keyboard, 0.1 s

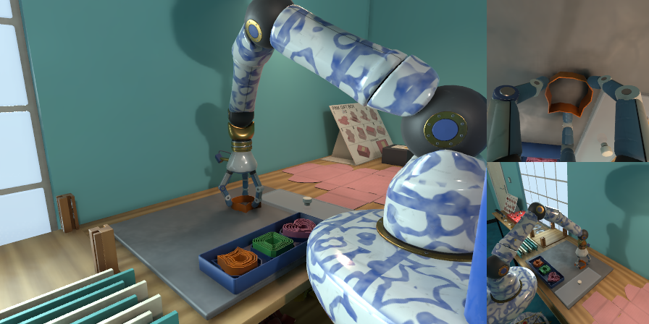R -10 319 877, 0 100 0, 93 0 37, 68, tips 0 -42 147, 37 21 146, -37 21 147. Base. Camera 354, -1 23 97, 100 3 0

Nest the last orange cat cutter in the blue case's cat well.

> r12 x15
